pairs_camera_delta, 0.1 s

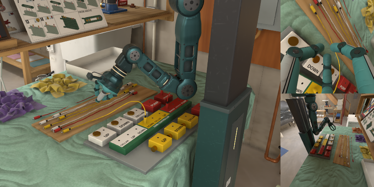R -165 14 1320, -48 51 71, 35 -63 69, 16, tips 0 -16 152, 14 8 153, -14 8 153. Base. Camera 1549, 2 -91 -42

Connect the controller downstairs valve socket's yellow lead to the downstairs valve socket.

position x=-30 y=+14 z=+28 rotation rx=-12.9 ry=+0.3 rz=+0.0 grip=+1 thumb thumb_x=+0 thumb_y=+1 thumb_z=+0 index index_x=+1 index_y=+0 index_z=+0 middle middle_x=+0 middle_y=+0 middle_z=+0 | base forward=+0 left=+0 turn_left=+0.0
